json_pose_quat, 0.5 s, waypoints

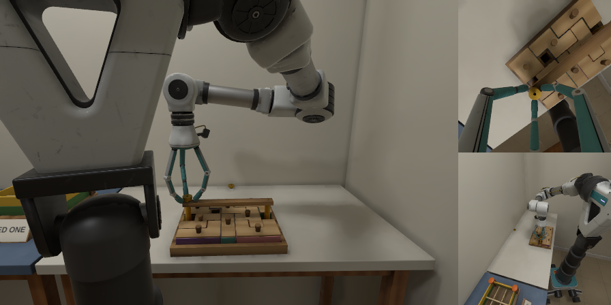R 296 -142 112, 0 0 -100, -100 -5 0, 32, tips 0 -22 199, 20 11 199, -19 11 200. Base. Camera -301 -80 382, 93 -29 -24, -30 -95 -1
{"arm": {"position": [0.296, -0.142, 0.112], "rotation": [0.001, -0.724, 0.689, -0.001], "gripper": 0.032, "thumb": [0.000, -0.022, 0.199], "index": [0.020, 0.011, 0.199], "middle": [-0.019, 0.011, 0.200]}, "base": [0.000, 0.000, 0.000]}

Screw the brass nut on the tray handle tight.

{"arm": {"position": [0.296, -0.142, 0.113], "rotation": [0.001, -0.984, 0.180, 0.000], "index": [0.019, 0.011, 0.199]}}
